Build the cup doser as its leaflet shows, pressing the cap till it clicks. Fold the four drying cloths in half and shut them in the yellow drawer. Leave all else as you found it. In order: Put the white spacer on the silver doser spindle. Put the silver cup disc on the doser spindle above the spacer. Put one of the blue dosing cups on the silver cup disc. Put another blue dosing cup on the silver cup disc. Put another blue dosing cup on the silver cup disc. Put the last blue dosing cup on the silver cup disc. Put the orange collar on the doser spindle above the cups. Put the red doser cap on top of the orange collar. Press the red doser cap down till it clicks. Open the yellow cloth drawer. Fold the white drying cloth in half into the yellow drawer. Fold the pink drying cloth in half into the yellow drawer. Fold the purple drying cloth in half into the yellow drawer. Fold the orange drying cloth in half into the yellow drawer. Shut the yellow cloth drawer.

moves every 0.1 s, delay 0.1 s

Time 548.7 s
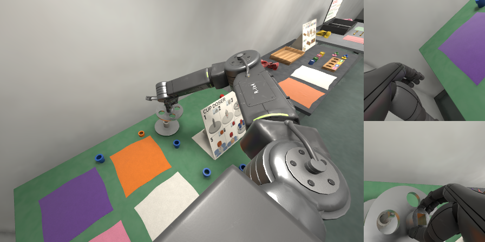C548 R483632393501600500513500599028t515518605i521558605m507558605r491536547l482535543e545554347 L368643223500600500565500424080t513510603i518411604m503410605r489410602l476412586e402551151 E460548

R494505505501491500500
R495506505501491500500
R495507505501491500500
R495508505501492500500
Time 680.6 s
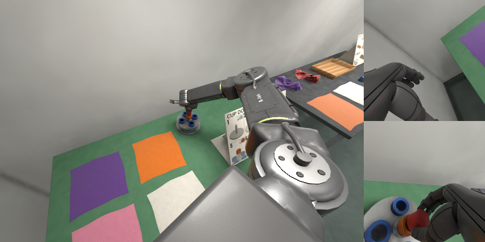C548 R511649405501600500533500594024t512520604i521557606m505557605r492536547l482535543e555565346 L368618224500600500565500424080t513510603i518411604m503410605r489410602l476412586e409537146 E460548

R501502499
hold
R500502499
hold
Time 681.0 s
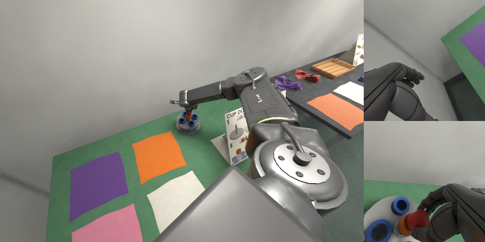C548 R511650405500600500533500594024t512520604i521557606m505557605r492536547l482535543e555565345 L368618224500600500565500424080t513510603i518411604m503410605r489410602l476412586e409537146 E460548

R501502499
R501502499t504521494i497487496
hold
R501501499
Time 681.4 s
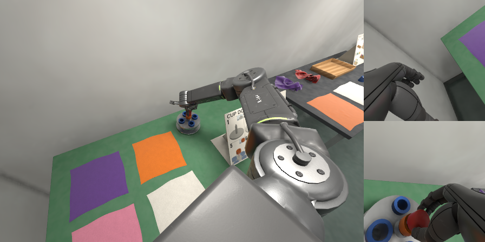C548 R511651405500600500533500594024t512520604i520557606m505557605r492536547l482535543e554565345 L368618224500600500565500424080t513510603i518411604m503410605r489410602l476412586e409537146 E460548

R501501499
R501502499
R500502499
R500502499
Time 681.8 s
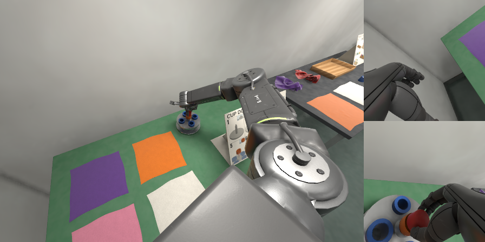C548 R511651405500600500533500594025t514520605i520557606m505556605r492536547l482535543e554566345 L368618224500600500565500424080t513510603i518411604m503410605r489410602l476412586e409537146 E460548

hold
R501502499t501522493
hold
hold
Rt502526491i498485495m500490496
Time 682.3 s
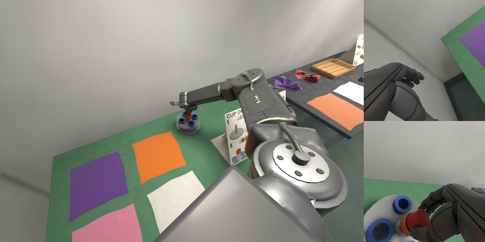C548 R511652406500600500534500594025t513520604i520557606m505556605r492536547l482535543e554566346 L368618224500600500565500424080t513510603i518411604m503410605r489410602l476412586e409537146 E460548

Rt504539482i498478491m500483492r500500501
Rt505543477i497475489m499480490
hold
Rr500501499
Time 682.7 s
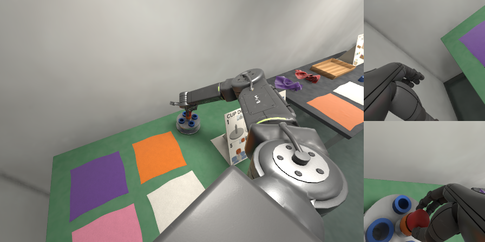C548 R511652405501600500534500594021t510521604i525555605m503555604r492536548l482535543e554566346 L368618224500600500565500424080t513510603i518411604m503410605r489410602l476412586e409537146 E460548

R500501500t510541477i490476489
R500501500
R500502500t513539478i490474488m504482491
hold
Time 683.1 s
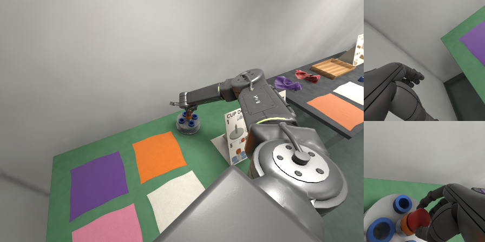C548 R511652405501600500533500594019t508523603i522558605m499553604r492537547l482535543e554566346 L368618224500600500565500424080t513510603i518411604m503410605r489410602l476412586e409537146 E460548

R501503500
hold
hold
R500504501
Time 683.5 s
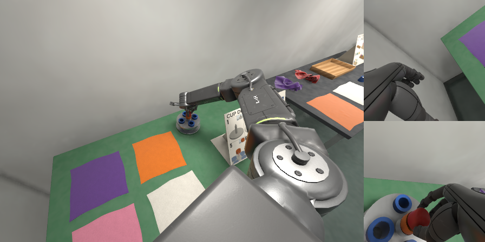C548 R511653406501600500533500594019t511523604i522558606m499552603r492537547l482535543e553566346 L368618224500600500565500424080t513510603i518411604m503410605r489410602l476412586e409537147 E460548

Ri495470486m505483491
R500505501
hold
R499505501
R498505502m503484492
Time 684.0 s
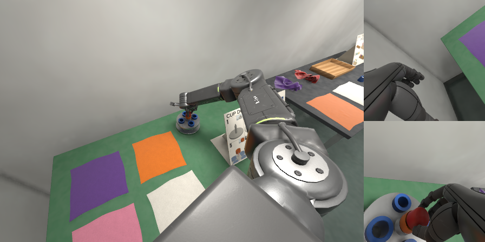C548 R511653406501600500534500594020t512523604i521559606m501552604r492537547l482535543e553567347 L367618224500600500565500424080t513510603i518411604m503410605r489410602l476412586e408538147 E460548

R498506502
hold
R496506502t505541477i498475490
hold
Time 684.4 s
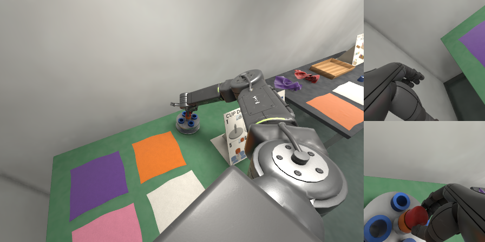C548 R511653406501600500534499594019t514522604i519558605m504551603r492537547l482535543e553567347 L367618224500600500565500424080t513510603i518411604m503410605r489410602l476412586e408538147 E460548

R494506501
hold
hold
Rt506537480i495478492m499488494
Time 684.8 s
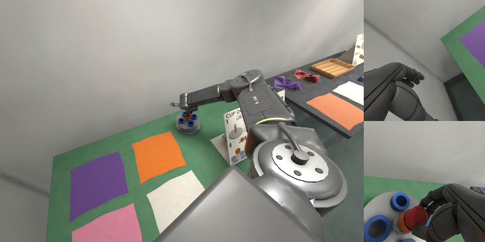C548 R511654406501600501534499594017t511523604i522557605m505550603r492537547l482535543e552567347 L367618224500600500565500424080t513510603i518411604m503410605r489410602l476412586e408538147 E460548

R493503501t508530486i495482494m499492496l500501500
Rt511520492i495481494m499493498
R491498499t510510497i496483495m500495499
Rt511509498i497484496m500496499
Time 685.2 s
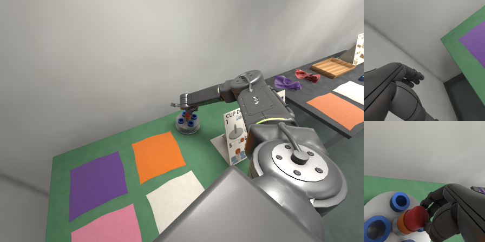C548 R511654406501600501534499594000t503539598i520554605m504545601r492537547l482535543e552567346 L367618224500600500565500424080t513510603i518411604m503410605r489410602l476412586e408537146 E460548

R492499499i498485496
R492499498t511510497i498484495m500495498
R492499498t511510497i498484495
hold
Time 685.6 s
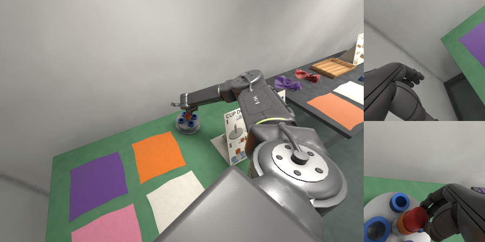C548 R511654406501600501534499594000t503537599i521554606m504545602r492537547l482536543e552567346 L367618224500600500565500424080t513510603i518411604m503410605r489410602l476412586e408537146 E460548

Rt511510497
Ri497485495m500496498
Rt511510497
hold
hold
R498499499500500500500
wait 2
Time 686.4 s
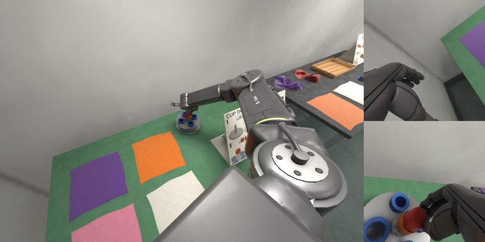C548 R512654406501600501534499594000t503537600i521553606m505545603r492537547l482536543e553567345 L367618224500600500565500424080t513510603i518411604m503410605r489410602l476412586e408537146 E460548

hold
hold
R500499499500500500500
hold
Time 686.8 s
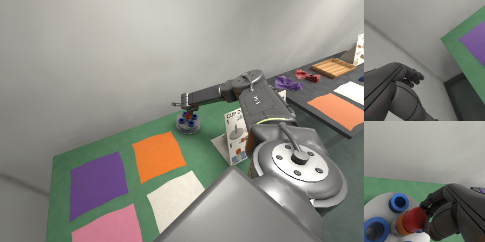C548 R513654406501600501534499594000t504536600i521553606m505545603r492537547l482536543e554567345 L367618224500600500565500424080t513510603i518411604m503410605r489410602l476412586e408537146 E460548

hold
hold
Rt509510496m500496498
R500499499t509509496m500497498
Rt509510496m500496498
